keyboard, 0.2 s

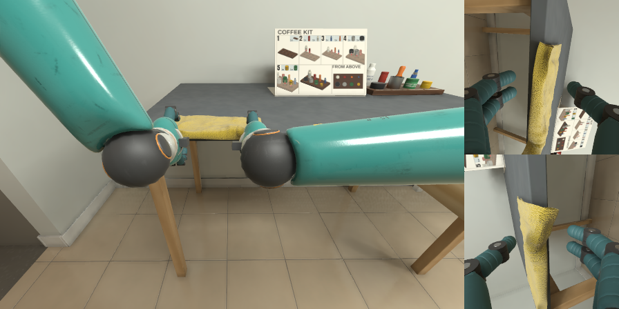R 44 207 413, -1 35 94, 0 94 -35, 64, tips 0 -41 146, 12 40 146, -12 40 146. L -133 194 405, -9 33 94, -3 -95 33, 65, tips 0 42 145, 12 -40 147, -12 -40 147. Base. Head 0 32. Camera 1060, 0 52 85, 100 0 0

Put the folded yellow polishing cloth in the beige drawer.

R> a4 f7 w5 L> a5 f4 w5 q1
